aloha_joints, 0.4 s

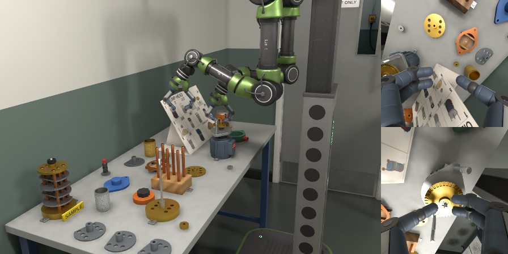R joints -57 -7 109 -17 -71 -150, 308 85 167, -8 -3 -100, -88 -47 8, 22, tips 0 -19 127, 12 20 130, -12 19 130. L joints -5 -9 125 -19 -80 -152, 450 223 253, 0 0 -100, 91 42 0, 39, tips 0 29 130, 12 -27 131, -12 -27 131. Torso joints 816. Base. Camera -237 1547 646, 41 -86 -30, -90 -43 -3
[-0.095, -0.153, 2.175, -0.339, -1.400, -2.661, 0.31, 0.000, 0.029, 0.130, 0.012, -0.027, 0.131, -0.012, -0.027, 0.131, -0.992, -0.128, 1.909, -0.292, -1.236, -2.612, 0.17, 0.000, -0.019, 0.127, 0.012, 0.020, 0.130, -0.012, 0.019, 0.130, 0.816, 0.000, 0.000, 0.000]

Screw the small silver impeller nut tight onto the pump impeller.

[-0.096, -0.153, 2.174, -0.340, -1.400, -2.660, 0.30, 0.000, 0.029, 0.130, 0.012, -0.027, 0.130, -0.012, -0.027, 0.131, -0.894, -0.175, 2.096, -0.303, -1.375, -2.630, 0.27, 0.000, -0.026, 0.129, 0.012, 0.025, 0.130, -0.012, 0.025, 0.130, 0.816, 0.000, 0.000, 0.000]
